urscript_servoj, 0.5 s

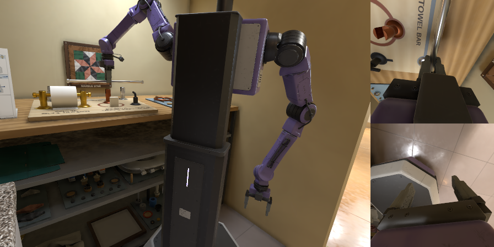R joints 38 22 40 62 -147 -25 118, 199 -242 420, 0 0 -100, 0 -100 0, 94. L joints 155 32 -81 97 44 -57 65, 151 712 987, 4 5 -100, 49 87 6, 15. Torso joints 761. Base. Camera -738 -235 1082, 88 40 -27, 43 -90 7
servoj([0.6699, 0.3923, 0.6923, 1.0900, -2.5690, -0.4408, 2.0561]) # right
rq_move(0) # right
servoj([2.7128, 0.5614, -1.4099, 1.6864, 0.7677, -0.9878, 1.1397]) # left
rq_move(214) # left
set_torso([0.761])
set_base([0.000, 0.000, 0.0000])

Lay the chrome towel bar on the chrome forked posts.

servoj([0.6691, 0.3919, 0.6918, 1.0878, -2.5693, -0.4378, 2.0550]) # right
servoj([2.6755, 0.7887, -1.6342, 1.4576, 0.9450, -1.1932, 0.9650]) # left
rq_move(255) # left
set_base([0.000, 0.000, -0.0005])
